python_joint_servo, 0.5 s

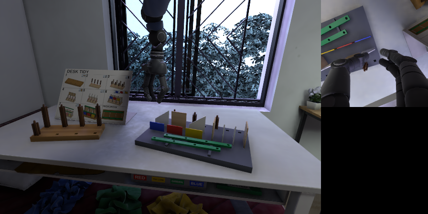R joints 107 38 -125 86 -67 17 72, 858 -330 162, -3 3 -100, 41 91 2, 27, tips 0 -26 177, 15 24 179, -15 24 178. Torso joints 728. Base. Camera 147 -626 367, 89 34 -31, 36 -93 1
arm.servo_j([1.876, 0.657, -2.176, 1.509, -1.165, 0.300, 1.261])
arm.gripper.move(0.027)
arm.move_thumb(0.000, -0.026, 0.177)
arm.move_index(0.015, 0.024, 0.179)
arm.move_middle(-0.015, 0.024, 0.178)
torso.move(0.728)
base.move(0.000, 0.000, 0.000)

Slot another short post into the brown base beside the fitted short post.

arm.servo_j([1.806, 0.634, -2.194, 1.242, -1.138, 0.370, 1.111])
arm.move_thumb(0.000, -0.025, 0.177)
arm.move_index(0.015, 0.024, 0.178)
